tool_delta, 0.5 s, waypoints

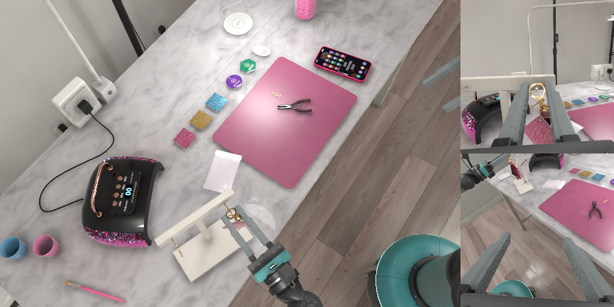R 400 746 476, -78 54 -32, -15 32 93, 80. L -58 775 220, -60 -13 79, 80 -4 60, 24. Camera 988, -7 90 42, 100 8 0

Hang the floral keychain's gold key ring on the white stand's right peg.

L500500499500500500518
